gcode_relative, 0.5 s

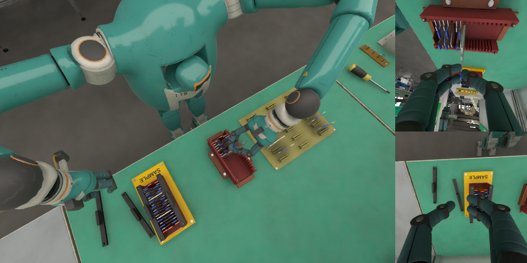R 342 -390 236, 0 0 -100, 0 100 0, 21, tips 0 -20 145, 12 18 147, -12 18 147. L 424 0 152, -9 -59 -80, 100 -5 -8, 0, tips 0 7 145, 12 -6 146, -12 -6 146. Base. Camera 500 -175 713, -32 17 -93, 53 85 -3

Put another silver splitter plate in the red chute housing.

T1 G91 G1 X0.0 Y0.0 Z0.0 A0.0 B0.0 C0.0 S21.6
T2 G91 G1 X-2.9 Y-9.4 Z-0.2 A0.3 B-0.1 C-0.4 S0.0
